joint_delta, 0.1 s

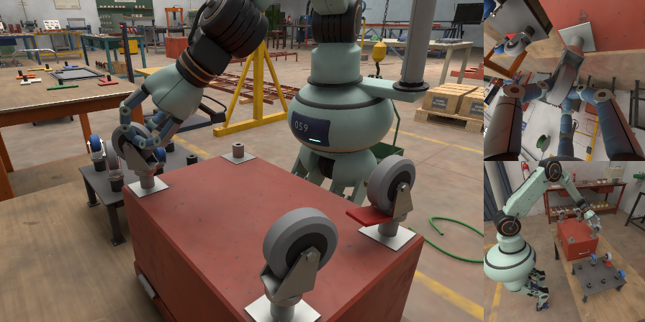R joints -20 40 89 -67 48 31, 623 61 338, 45 -53 -72, 78 63 3, 15, tips 0 -25 145, 5 9 141, -7 9 142. Torso joints 287. Base. Camera 809 569 523, -58 -70 -42, -77 64 -1

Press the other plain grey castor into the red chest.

R502509497502496504499t500534482i479483478m523482478 T499 B500500500
